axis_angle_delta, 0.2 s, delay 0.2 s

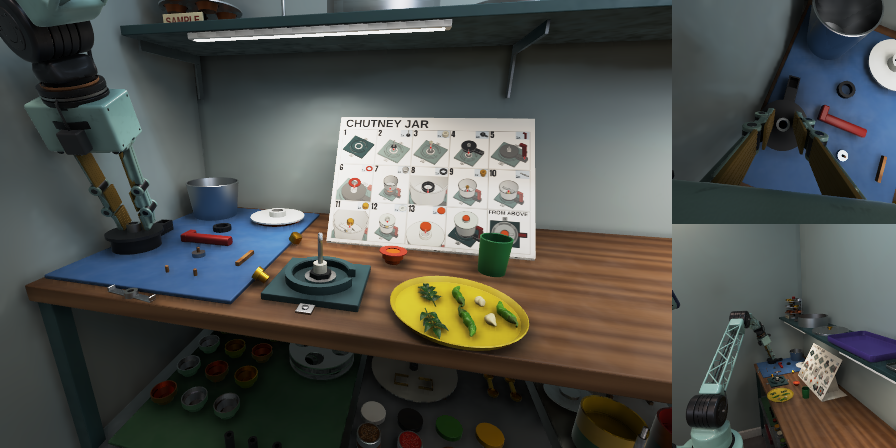R 1126 -110 71, 23 -30 -93, -80 -60 0, 38. Camera 416 180 266, 55 -78 -30, -81 -58 1

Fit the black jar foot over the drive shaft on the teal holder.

position: 0.0 0.0 0.0; rotation: 0.27 -0.91 0.30 0.1; gripper: 1.6
